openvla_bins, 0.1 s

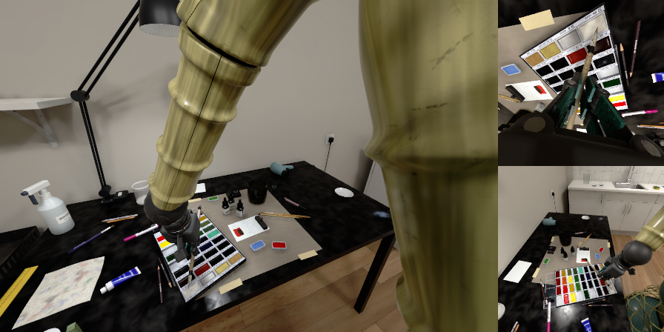R -173 243 546, 1 71 71, -100 -1 3, 10. Base. Camera 561, 0 -91 -42

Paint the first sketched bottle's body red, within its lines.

136 119 136 126 137 132 0 128 128 128
